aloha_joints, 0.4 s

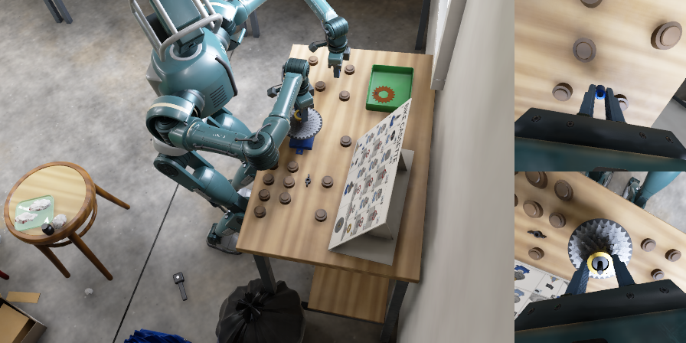R joints 101 17 -90 105 -79 90 -131, 376 1 138, 0 0 -100, -64 77 0, 42. L joints 97 59 -104 107 -89 81 -131, 443 279 50, 1 -1 -100, -3 100 -1, 18. Torso joints 330. Base. Camera 691 -1012 1462, -25 48 -84, 95 27 -13
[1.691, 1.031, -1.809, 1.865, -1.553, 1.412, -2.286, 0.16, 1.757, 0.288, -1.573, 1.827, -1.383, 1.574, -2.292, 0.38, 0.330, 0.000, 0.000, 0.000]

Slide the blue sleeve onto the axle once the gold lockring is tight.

[1.691, 1.031, -1.809, 1.864, -1.553, 1.412, -2.286, 0.07, 1.810, 0.288, -1.630, 1.828, -1.345, 1.521, -1.384, 0.30, 0.330, 0.000, 0.000, 0.000]
